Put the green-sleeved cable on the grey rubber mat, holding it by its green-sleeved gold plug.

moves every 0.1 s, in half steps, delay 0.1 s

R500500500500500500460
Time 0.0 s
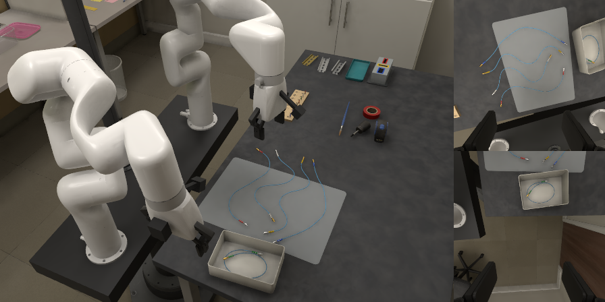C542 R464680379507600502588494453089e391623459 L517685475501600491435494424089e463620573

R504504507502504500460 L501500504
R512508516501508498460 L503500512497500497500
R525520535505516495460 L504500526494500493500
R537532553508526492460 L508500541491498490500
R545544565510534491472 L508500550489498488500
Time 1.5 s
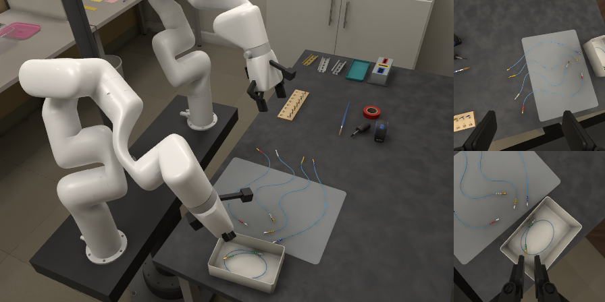C542 R486716409533594509531498405014e389629470 L523685507527591469435493424089e436626606

R509540510504518493500 L506500525494500493500
R505522505503510495500 L503500512
R500510502
L500498500
hold
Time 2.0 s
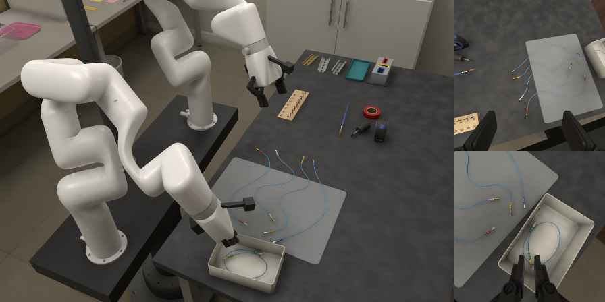C542 R487722411536593509523500403014e390628469 L523685511530589467435493424089e434628609

hold
R500510500
R498526500
R496556501
R498574500e532476445
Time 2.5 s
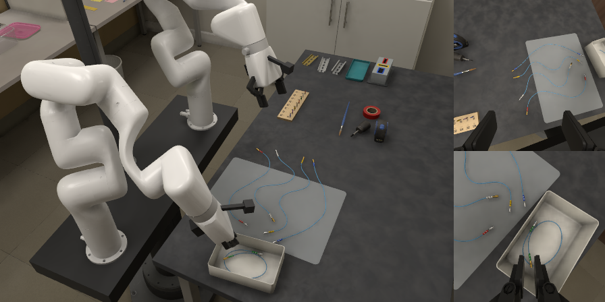C542 R487729411536593509523501403014e391626465 L523685511530589467435493424089e434628609

R496576501e535478440
R498554500
R500528500
hold
hold
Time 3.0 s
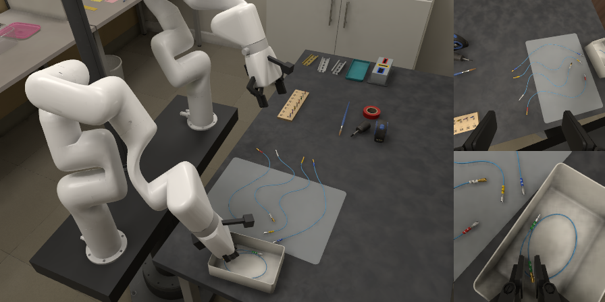C542 R487738411536593509523500403014e397622454 L523685511530589467435493424089e434628609

R500500500
hold
R500502500
R501506498
R501508498
R501508498
R500508500
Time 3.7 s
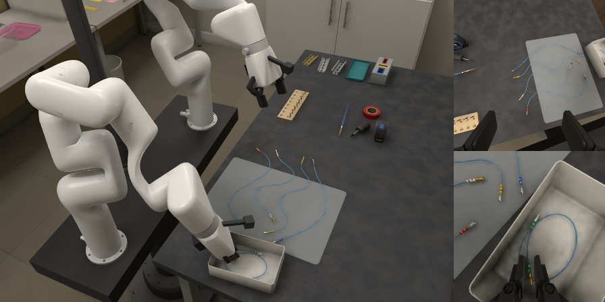C542 R487739411536593509523500403014e398622452 L523685511530589467435493424089e434628609

R500500500
hold
hold
hold
hold
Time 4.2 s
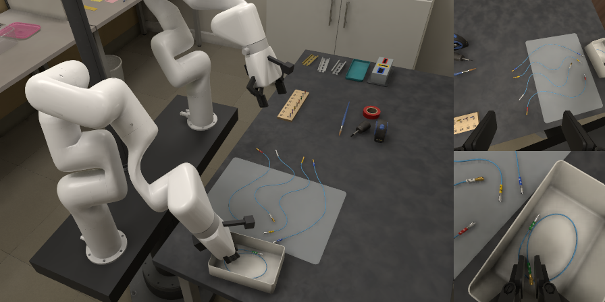C542 R487739411536593509523500403014e398622452 L523685511530589467435493424089e434628609

hold
R500500500500500500485
hold
hold
hold
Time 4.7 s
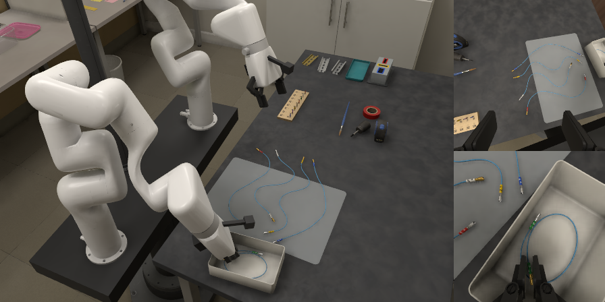C542 R487739411536593509523500403004e398622452 L523685511530589467435493424089e434628609

R500498500
R500484500
R500464500
R500434500
R500412500
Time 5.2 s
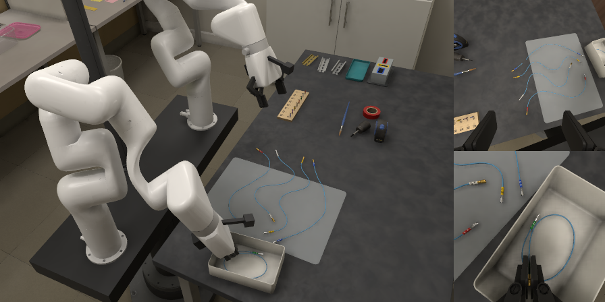C542 R487733411537593508523500403003e394624461 L523685511530589467435493424089e434628609

R500430500500500500500
R500468500
hold
hold
hold
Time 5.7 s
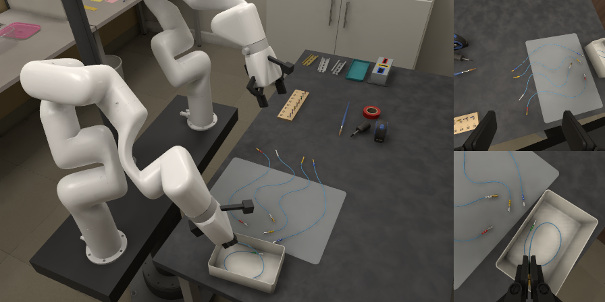C542 R487724411537593508523500403003e390627467 L523685511530589467435493424089e434628609

hold
Re494492483
Re480478453
Re474472434
Re475476430
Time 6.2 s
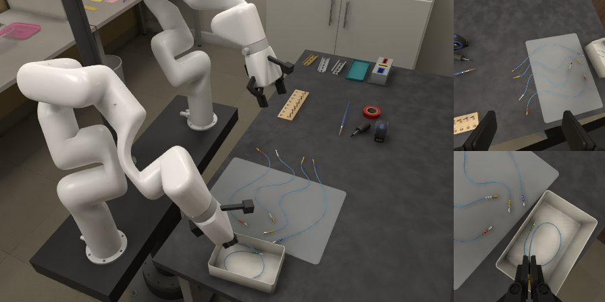C542 R487724411537593508523500403003e387624460 L523685511530589467435493424089e434628609

Re476480436
Re480486443
Re483490447
R502496500e483492457
R504480499e480498478
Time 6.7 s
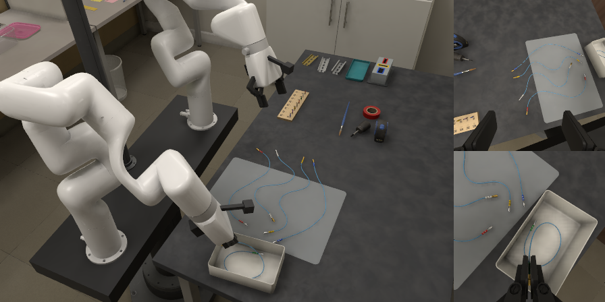C542 R487724411536593508522500403003e382620446 L523685511530589467435493424089e434628609

R508454500501502498500
R512422499501504498500
R516402498501504498500
R519390495501506496500
R522386497501506496500
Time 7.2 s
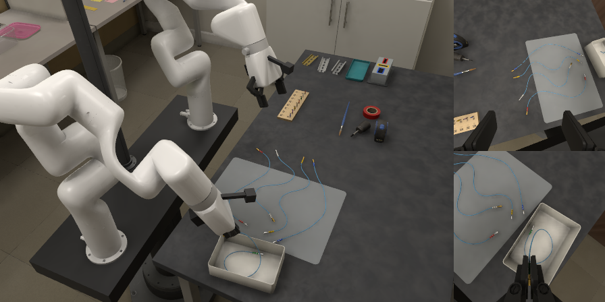C542 R490708411539592508520500402003e374622450 L523685511530589467435493424089e434628609

R522384497501506496500
R524382496501506496500
R522384497501506496500
R522384497501506496500
R520386497501506496500e513498501
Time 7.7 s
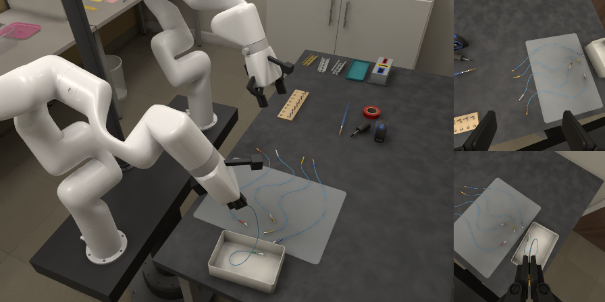C542 R496676410544590506514500401003e372623452 L523685511530589467435493424089e434628609

R520388497503506495500e518496498
R518384500501504496500e519494493
R514386499501502498500
R511386503
R513390509
